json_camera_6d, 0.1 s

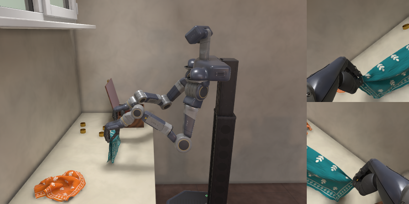R -250 131 1584, -26 92 28, -96 -25 -8, 0, tips 16 35 123, 21 47 124, 4 42 123, -12 47 122, -27 49 110. L -248 209 1328, -27 92 28, 96 25 9, 0, tips 16 -35 123, 21 -47 125, 3 -45 124, -13 -47 122, -28 -49 109. Base. Camera 1542, 0 -96 -29
{"right": {"position": [-0.250, 0.131, 1.584], "rotation": [0.009, 0.288, -0.958, -0.965, -0.250, -0.085], "gripper": 0.000, "thumb": [0.016, 0.035, 0.123], "index": [0.021, 0.047, 0.124], "middle": [0.004, 0.042, 0.123], "ring": [-0.012, 0.047, 0.122], "little": [-0.027, 0.049, 0.110]}, "left": {"position": [-0.248, 0.209, 1.328], "rotation": [-0.011, -0.289, 0.957, 0.964, 0.252, 0.087], "gripper": 0.000, "thumb": [0.016, -0.035, 0.123], "index": [0.021, -0.047, 0.125], "middle": [0.003, -0.045, 0.124], "ring": [-0.013, -0.047, 0.122], "little": [-0.028, -0.049, 0.109]}, "base": [0.000, 0.000, 0.000]}

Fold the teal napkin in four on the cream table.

{"right": {"position": [-0.267, 0.112, 1.578], "rotation": [0.014, 0.295, -0.956, -0.951, -0.290, -0.103], "gripper": 0.000, "thumb": [0.020, 0.068, 0.106], "index": [0.018, 0.026, 0.113], "middle": [0.006, 0.036, 0.119], "ring": [-0.012, 0.047, 0.122], "little": [-0.027, 0.049, 0.110]}, "left": {"position": [-0.263, 0.190, 1.322], "rotation": [-0.016, -0.294, 0.956, 0.952, 0.288, 0.104], "gripper": 0.000, "thumb": [0.020, -0.068, 0.106], "index": [0.018, -0.026, 0.113], "middle": [0.006, -0.035, 0.119], "ring": [-0.013, -0.048, 0.122], "little": [-0.028, -0.049, 0.109]}, "base": [0.000, 0.000, 0.000]}
